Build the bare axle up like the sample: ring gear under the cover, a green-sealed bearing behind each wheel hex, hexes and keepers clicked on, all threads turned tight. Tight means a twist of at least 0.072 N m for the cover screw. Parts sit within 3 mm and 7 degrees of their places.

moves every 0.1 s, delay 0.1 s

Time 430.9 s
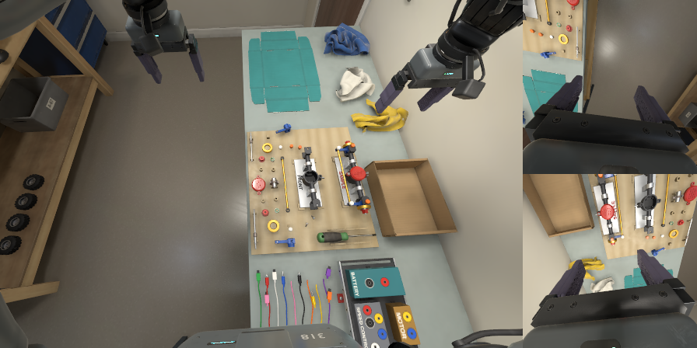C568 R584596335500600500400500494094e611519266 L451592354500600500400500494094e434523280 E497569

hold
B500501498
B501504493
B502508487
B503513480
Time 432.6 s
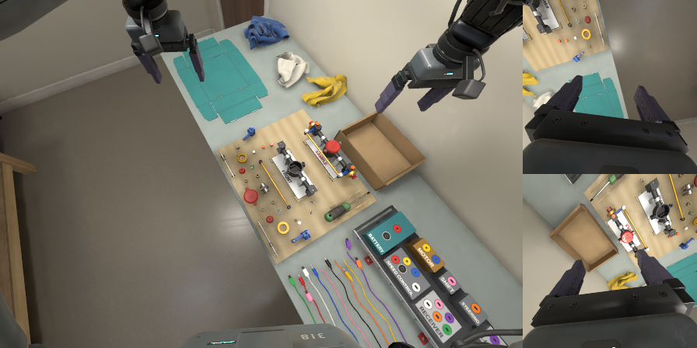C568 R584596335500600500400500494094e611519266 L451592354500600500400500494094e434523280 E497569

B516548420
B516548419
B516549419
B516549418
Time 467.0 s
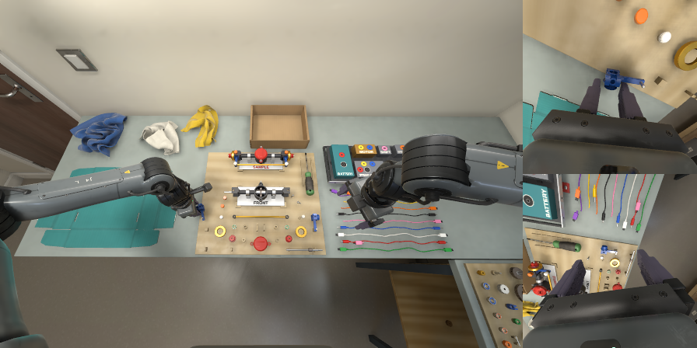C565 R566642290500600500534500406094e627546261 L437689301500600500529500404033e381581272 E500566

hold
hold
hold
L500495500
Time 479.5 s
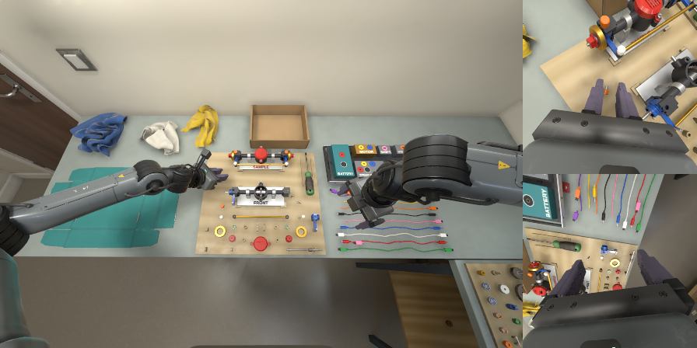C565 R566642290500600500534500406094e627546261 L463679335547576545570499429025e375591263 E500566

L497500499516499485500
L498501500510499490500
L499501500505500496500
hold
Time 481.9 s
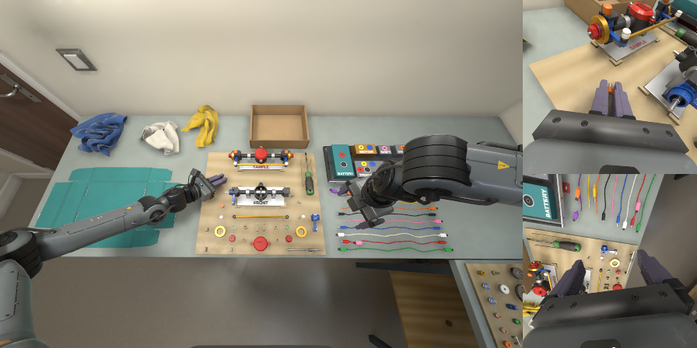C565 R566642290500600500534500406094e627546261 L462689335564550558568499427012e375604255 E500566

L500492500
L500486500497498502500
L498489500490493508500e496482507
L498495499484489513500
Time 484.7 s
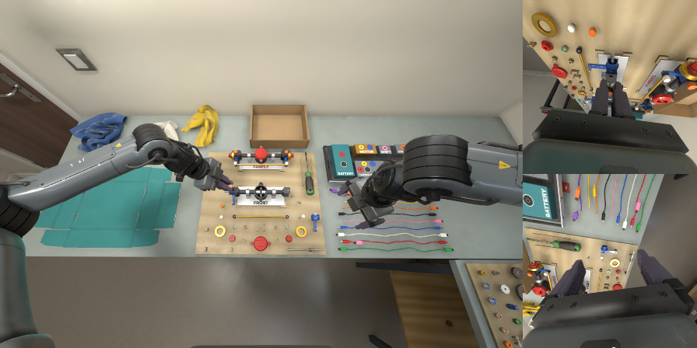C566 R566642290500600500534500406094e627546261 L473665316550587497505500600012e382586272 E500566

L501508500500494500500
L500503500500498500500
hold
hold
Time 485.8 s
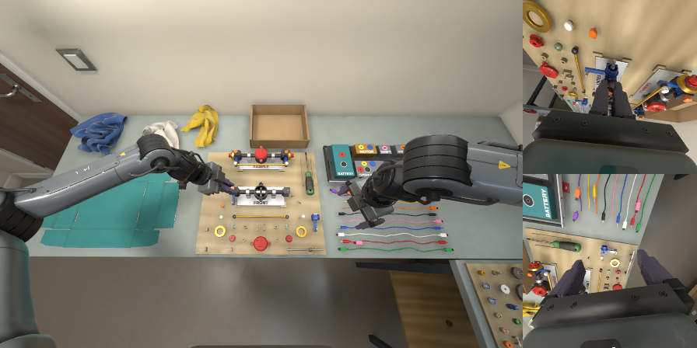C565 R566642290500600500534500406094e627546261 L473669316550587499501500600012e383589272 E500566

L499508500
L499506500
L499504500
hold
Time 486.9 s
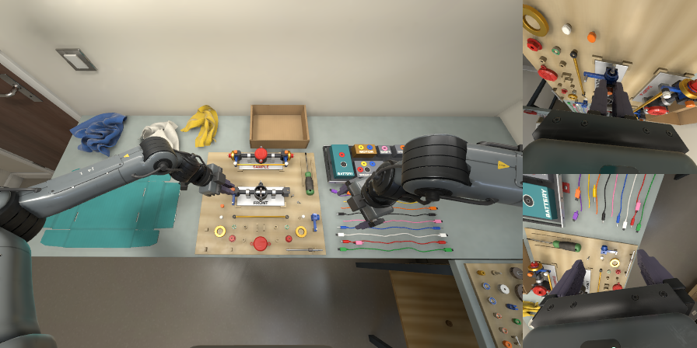C565 R566642290500600500534500406094e627546261 L473672315549587499501500600029e383589272 E500566

hold
hold
L500495499500501500500
L500486499500502500500
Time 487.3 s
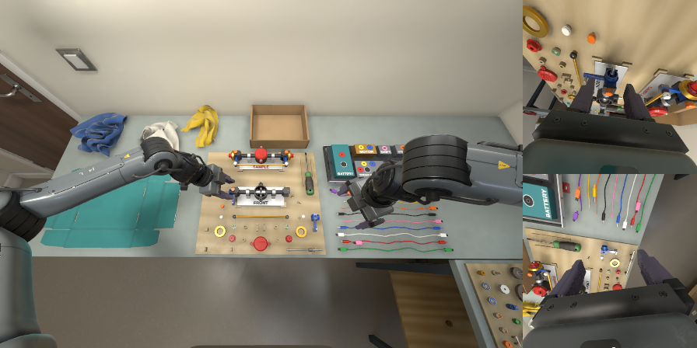C565 R566642290500600500534500406094e627546261 L473672316549587499501500600052e383589272 E500566

L499481497501509500500
L499483493501521501500
L498488488500529502500
L497490485500531502500
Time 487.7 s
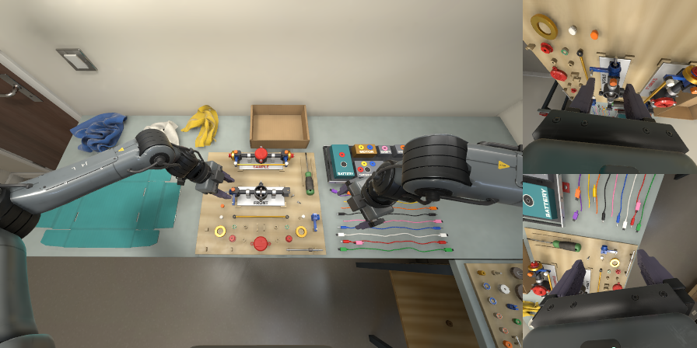C565 R566642290500600500534500406094e627546261 L473665313547588490523499597052e386583276 E500566

L495492483500532501500
L495494483501532501500e517485515
L495497482501532502500e519485515
L494499482501532502500e521480515
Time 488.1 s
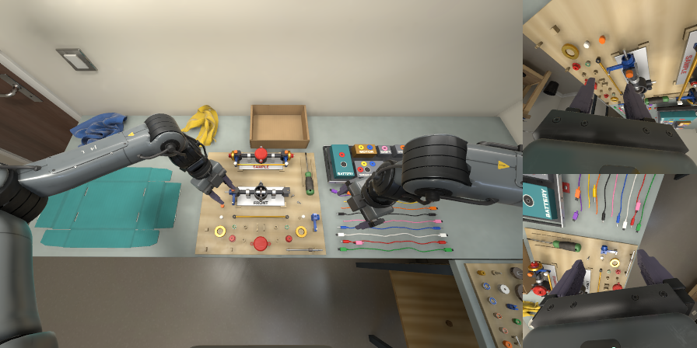C565 R566642290500600500534500406094e627546261 L471662305535589470566499575052e393577282 E500566

L493500482501532501500e521477515
L493501484502532501500e523476513
L493503483501532501500e525477513
L494503484501532500500e523482511
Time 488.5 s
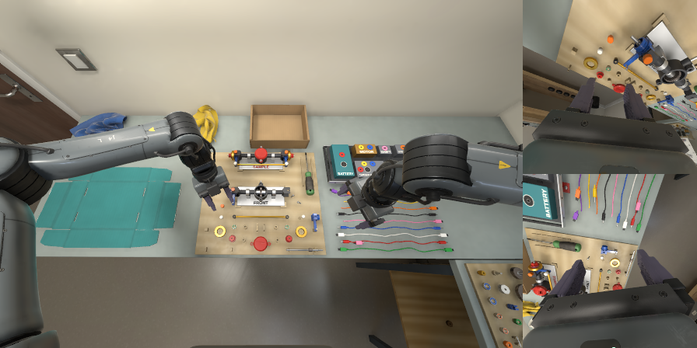C565 R566642290500600500534500406094e627546261 L468662299518590460592499540052e400569287 E500566

L493505485502532500500e521487509
L493506486502532500500e521490508
L494507486502532500500
L494507487502532500500
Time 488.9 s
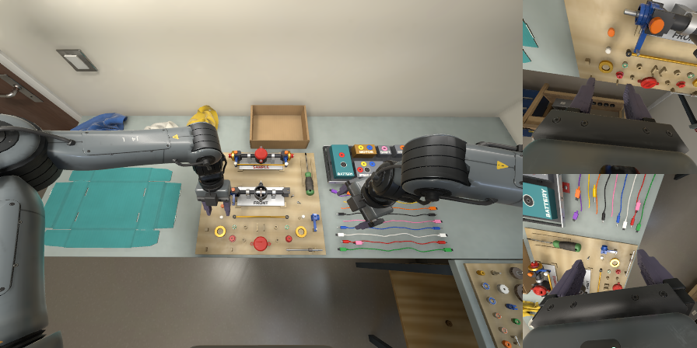C565 R566642290500600500534500406094e627546261 L465664292497591459600499491052e410563291 E500566

L495507488501532500500
L495509489501532499500
L495510489502532499500
L495511490502532499500
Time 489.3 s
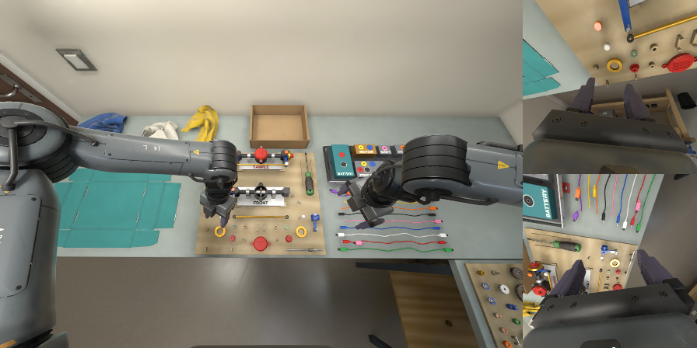C565 R566642290500600500534500406094e627546261 L462668286477592469579499439052e421561294 E500566

L496512492501531499500
L497512492501531499500e519498503
L498513493501532498500
L498513495501532498500
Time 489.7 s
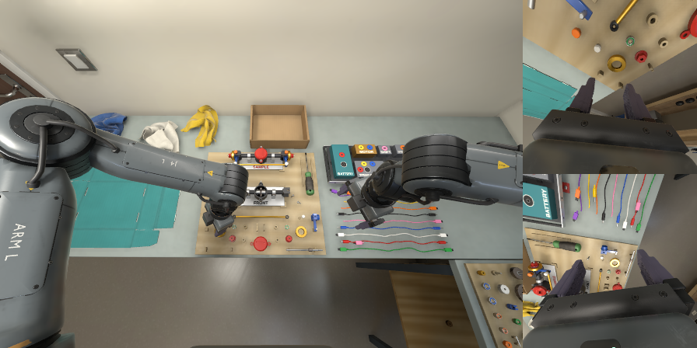C565 R566642290500600500534500406094e627546261 L460673282468593483546500411052e427560295 E500566

L498512496500528499500e510509502
L499511497500522499500
L500507499500515499500
hold
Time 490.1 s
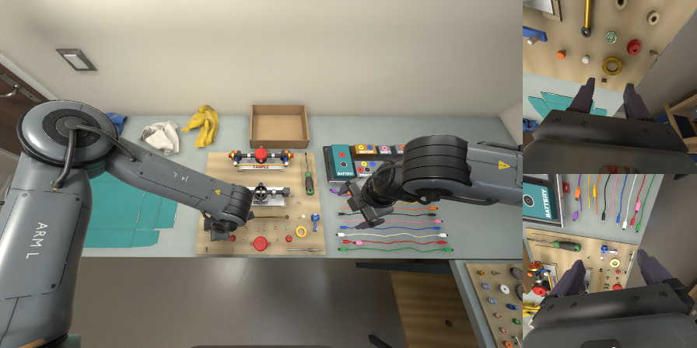C565 R566642290500600500534500406094e627546261 L460679280466594499502500400052e433563296 E500566

L500500500
hold
hold
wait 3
L500514500
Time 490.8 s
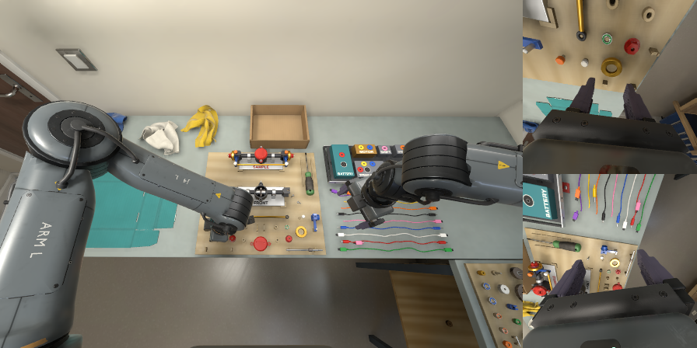C565 R566642290500600500534500406094e627546261 L460679280466594500500500400052e433563296 E500566

L501526501501500500500
L501526500
L501519500
L500511500
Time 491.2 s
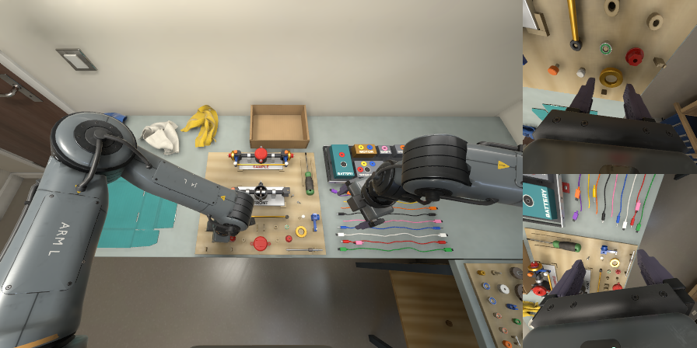C565 R566642290500600500534500406094e627546261 L460688280466594500500500400052e435572296 E500566

hold
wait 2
L500500500500500500460
L500500500500500500460
L500500500500500500460
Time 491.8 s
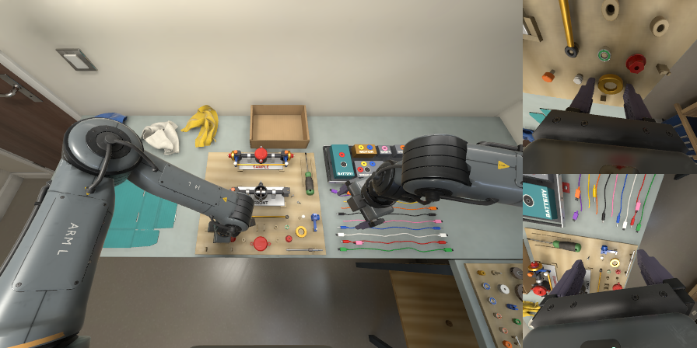C565 R566642290500600500534500406094e627546261 L460690280466594501500500400052e435572296 E500566

hold
L500500500500500500460
L500500500500500500490
L500495500500500499490
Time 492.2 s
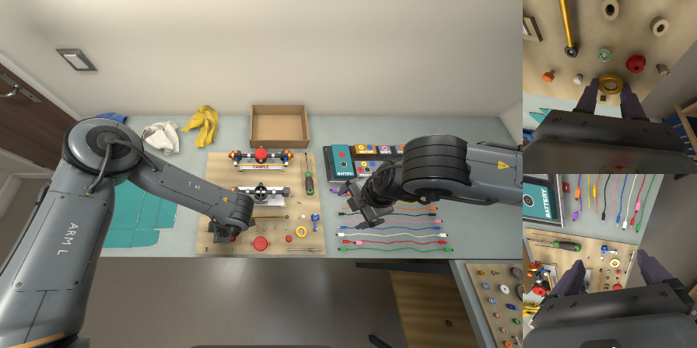C565 R566642290500600500534500406094e627546261 L460690280466594501500500400041e435572296 E500566

L500487501500500499490
L500483504500500493500e474488498
L501482508499500483500e437492490
L499484513499500477500e413501479
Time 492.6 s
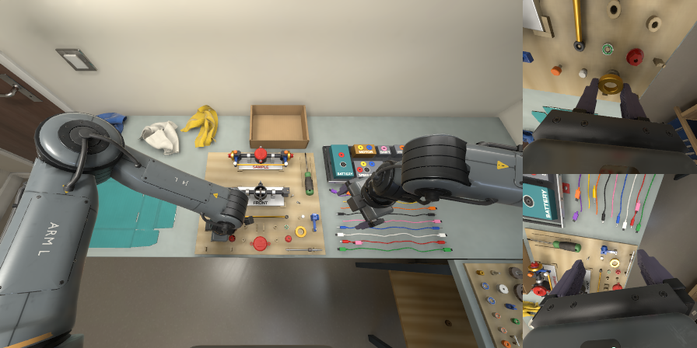C565 R566642290500600500534500406094e627546261 L460685282474597501499500400041e430569296 E500566

L498488516500500475500e413503468
L498491519500500474500e422502461
Re499499501 L498493522500500472500e427513451
L497496525500500470500e435519446
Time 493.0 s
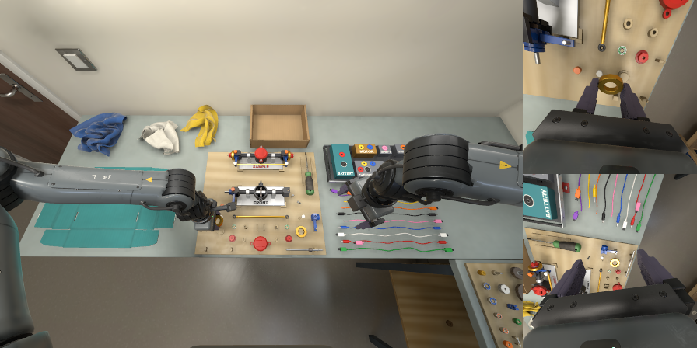C565 R566642290500600500534500406094e627546261 L460679291518598500500500400041e386571277 E500566

L496499526500500469500
L497499527500500469500
L498500527500500469500
L499502527500500469500
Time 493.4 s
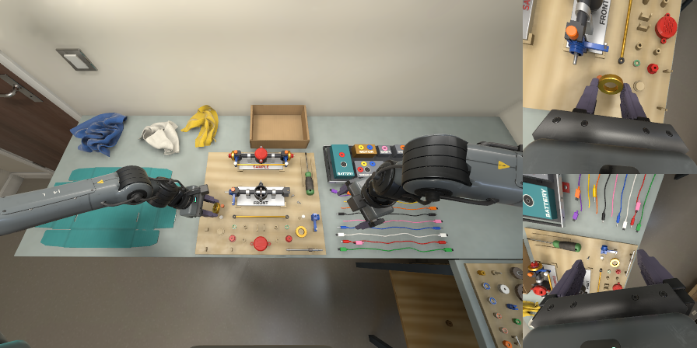C565 R566642290500600500534500406094e627546261 L458679302560580500500500400041e371579261 E500566

L502503527500500469500
L506503526500500469500
L512503522500500471500
L518503515500500477500
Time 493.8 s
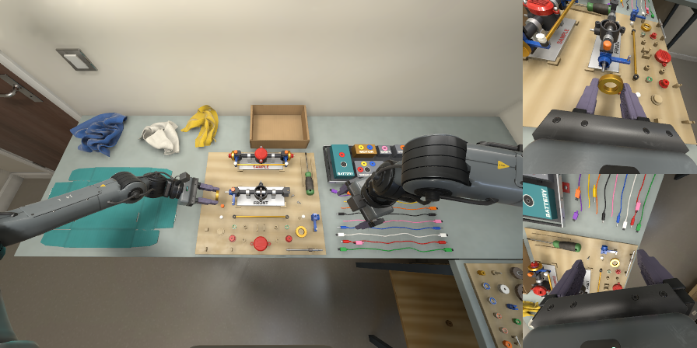C565 R566642290500600500534500406094e627546261 L460679314589545499499500400041e374592261 E500566

L521502507500499487500
L520501502
L512500500500500499500
hold
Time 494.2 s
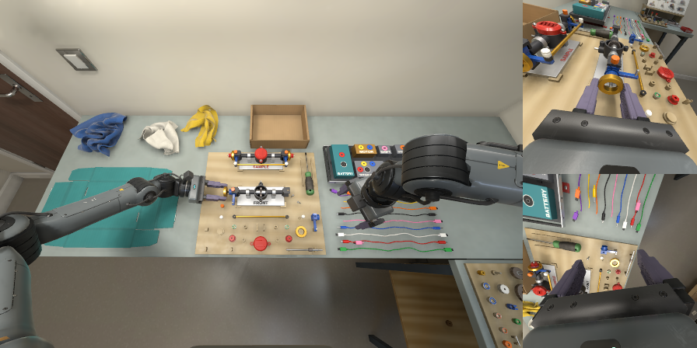C565 R566642290500600500534500406094e627546261 L468680316594534500500500400041e378599262 E500566

hold
hold
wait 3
L504499500499500500500
L508499500499501500500
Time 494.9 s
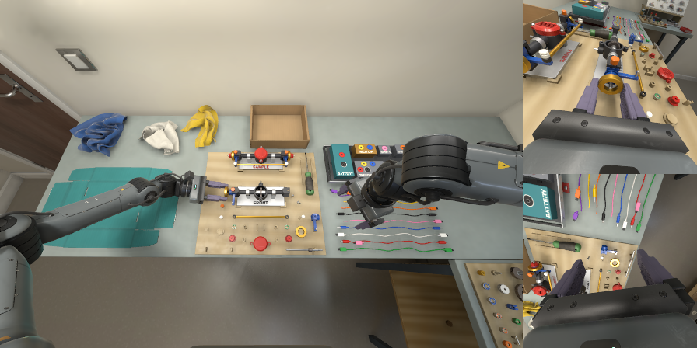C565 R566642290500600500534500406094e627546261 L468680316594534500500500400041e378599263 E500566

L510500500
L509500500
L505500500
hold
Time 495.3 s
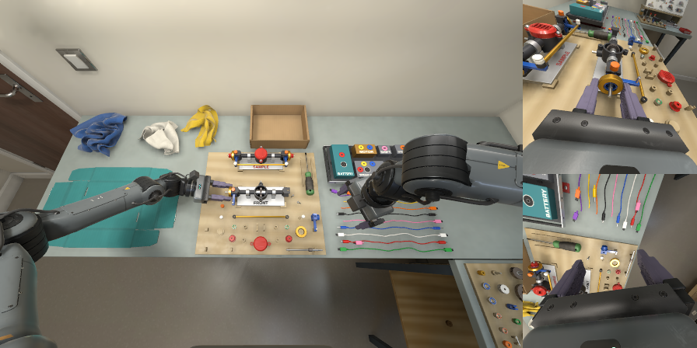C565 R566642290500600500534500406094e627546261 L472680316594534499499500400041e380600264 E500566

hold
L500500500500500500510
hold
hold
hold
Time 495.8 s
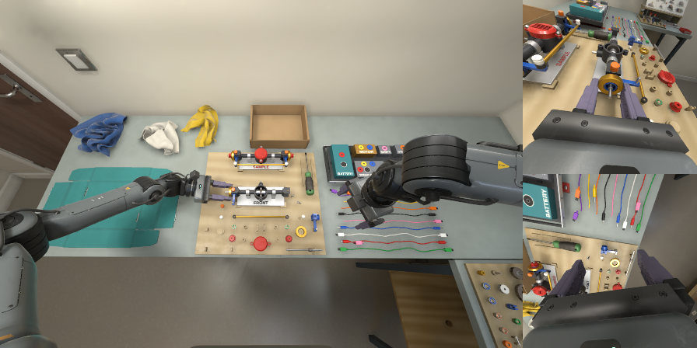C565 R566642290500600500534500406094e627546261 L472680316594534499499500400051e380600264 E500566

hold
hold
L496497500
L488493500
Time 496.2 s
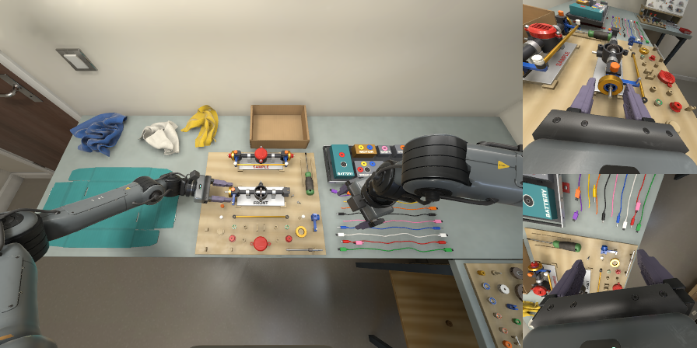C565 R566642290500600500534500406094e627546261 L472679316594534499499500400051e379599264 E500566

L483489499500502503500
L483487496500505508500
L487485492501509514500
L490484487502514520500
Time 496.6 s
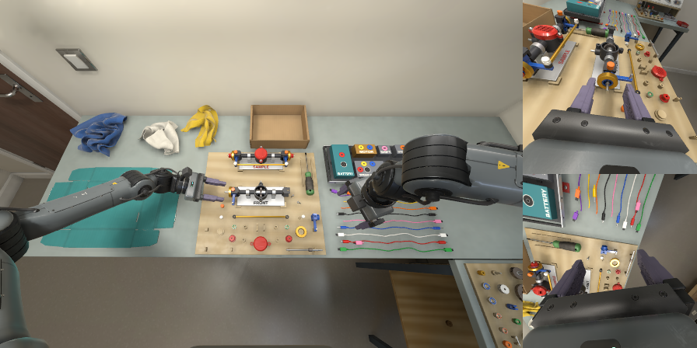C565 R566642290500600500534500406094e627546261 L465675314591542494494499400051e376593263 E500566

L494484483504516524500
L498485479506517525500
L502488476507518525500e515458520
L506491477508518525500
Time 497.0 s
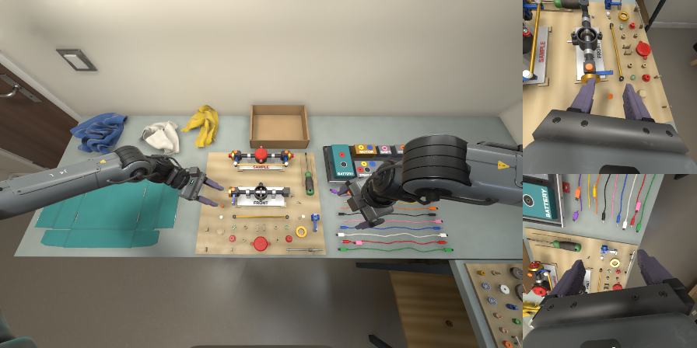C565 R566642290500600500534500406094e627546261 L463667305563575478467500406051e379570271 E500566

L508495478510517524500
L510498478512517523500
L511500479513517522500
L511503481514517521500
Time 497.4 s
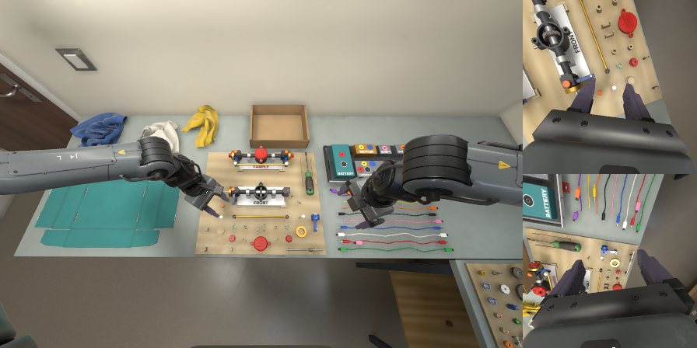C565 R566642290500600500534500406094e627546261 L467666295527595482444500417051e392558281 E500566

L511508482516517520500
L512512484517517519500
L511516487518516517500
L508520491519516516500
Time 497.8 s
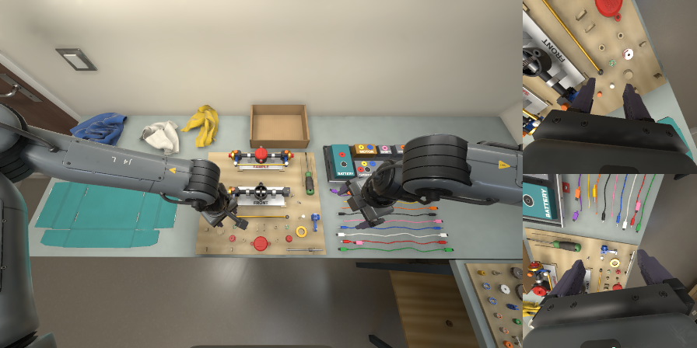C565 R566642290500600500534500406094e627546261 L472670289499600501426500433051e411554290 E500566

L505519494518515514500
L504516497515512510500
L502510499510507506500
L500504500504503502500
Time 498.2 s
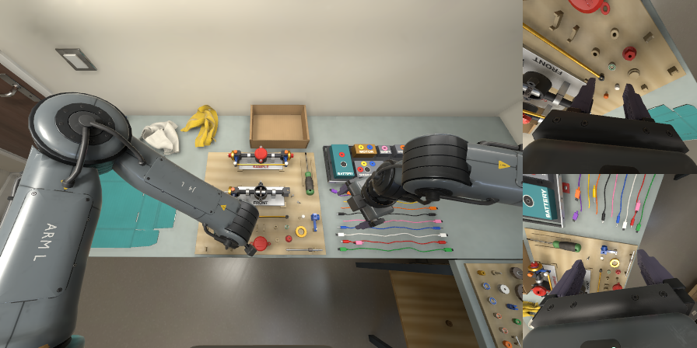C565 R566642290500600500534499406094e627546261 L474678287484594529414500450051e442561296 E500566

hold
hold
hold
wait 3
L500503500500500500475
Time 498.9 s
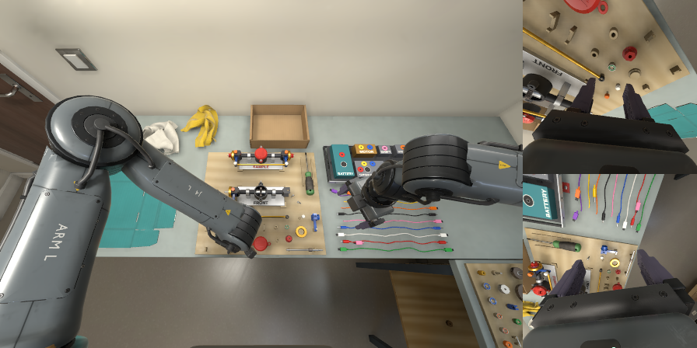C565 R566642290500600500534500406094e627546261 L474678287484594529413501450051e442561296 E500566

L500507500
L500508500
L500507500500500501500
L500508500
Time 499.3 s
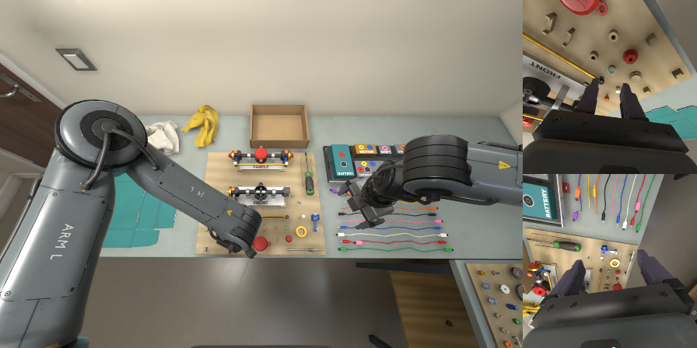C565 R566642290500600500534500406094e627546261 L474681287483594529413500450026e443563296 E500566

L501509500e499512501
L500510500e496515502
L500511501e495515501
L500513500e497515500
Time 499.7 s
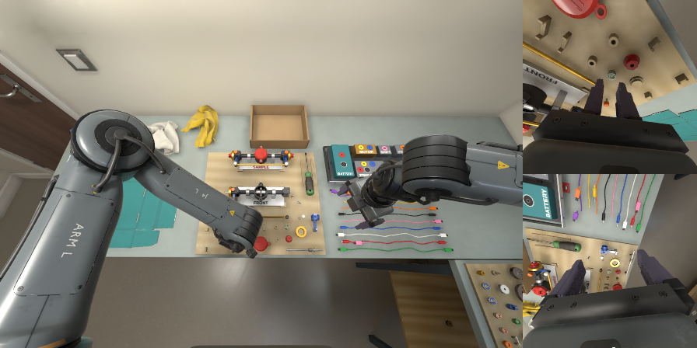C565 R566642290500600500534500406094e627546261 L474686287483594529413500450026e442569296 E500566

L500513500
L500509500
hold
hold
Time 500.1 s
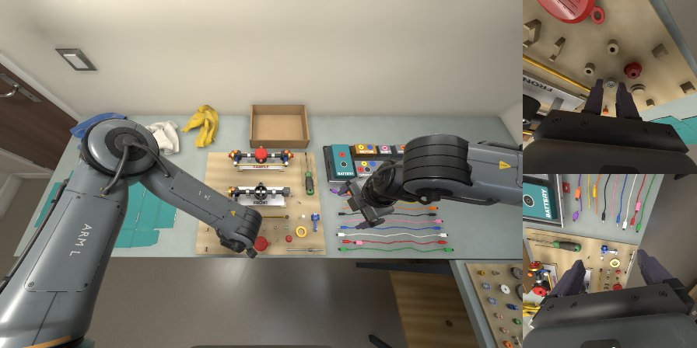C565 R566642290500600500534500406094e627546261 L474690287483594529413500450026e442573296 E500566

hold
L500499500500500500474
hold
hold
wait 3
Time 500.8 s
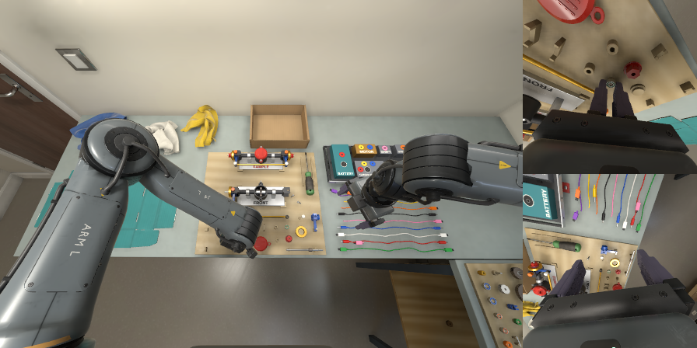C565 R566642290500600500534500406094e627546261 L474689287483594529413500450014e442573296 E500566

L500496501
L500487501499499499500
L497482501493495496500
L494483503485488491500e442488496
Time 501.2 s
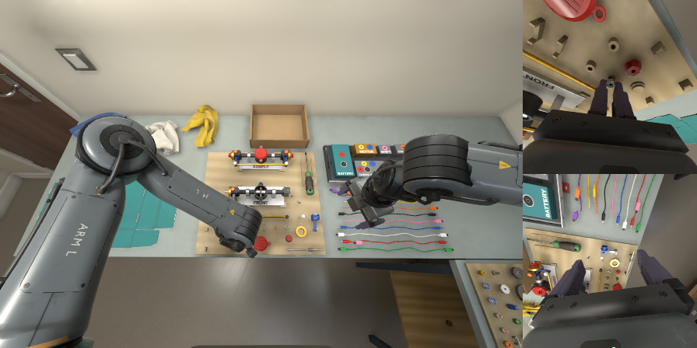C565 R566642290500600500534500406094e627546261 L474686287484595527414500449014e437568296 E500566

L491485507480484486500e419499488
L488488510479482482500e420502480
L487492513480482480500
L488494515482482479500
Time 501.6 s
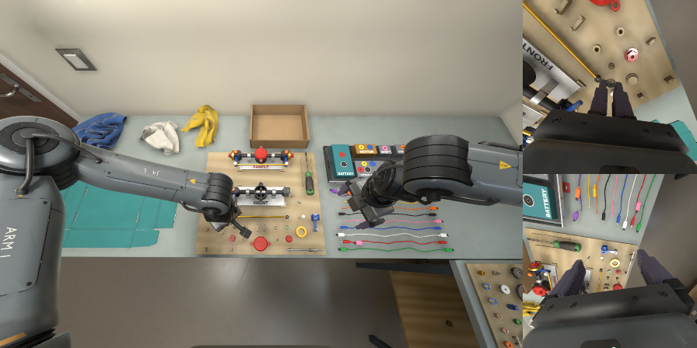C565 R566642290500600500534500406094e627546261 L470679290503600496429500429014e404568288 E500566

L488497515483481478500
L488499516484481477500
L488499519486482476500
L489500520488482475500
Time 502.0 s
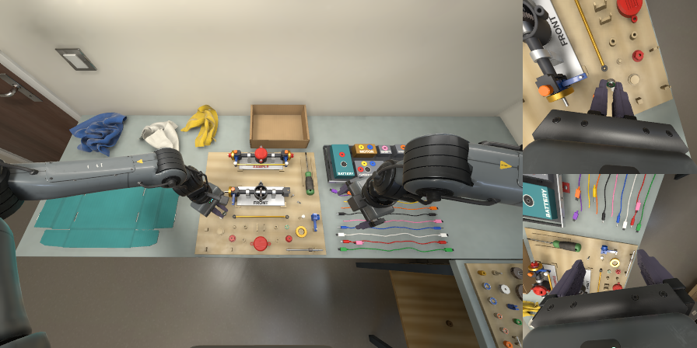C565 R566642290500600500534500406094e627546261 L465678297535591479449500414014e387572279 E500566

L491501521490481474500
L491502522491481473500
L493503524493482473500e489528479
L497504525496482473500e495533482
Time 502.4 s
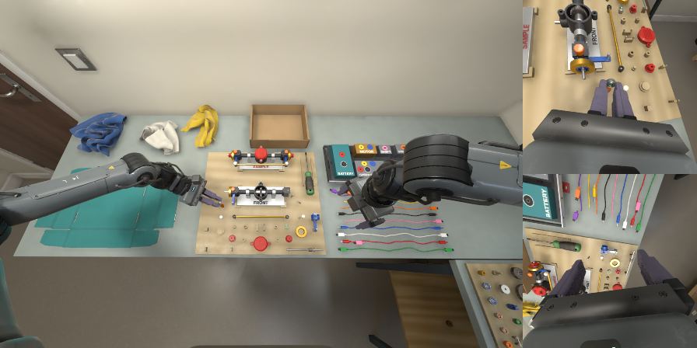C565 R566642290500600500534500406094e627545261 L460678306573566481476499403014e377584267 E500566

L504504521498484477500
L511504512499489485500
L514502506499494492500
hold
